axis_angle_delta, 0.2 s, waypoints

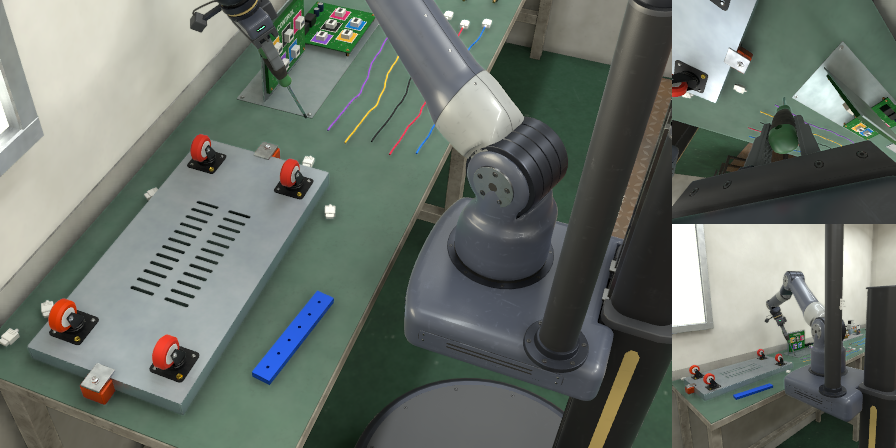R 574 -253 152, -26 -26 -93, 78 -62 -5, 32. Base. Camera -57 944 1049, 27 -66 -70, -92 -39 0

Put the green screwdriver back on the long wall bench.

position: -1.0 -1.5 -1.7; rotation: -0.53 0.00 -0.85 7.6; gripper: 2.5
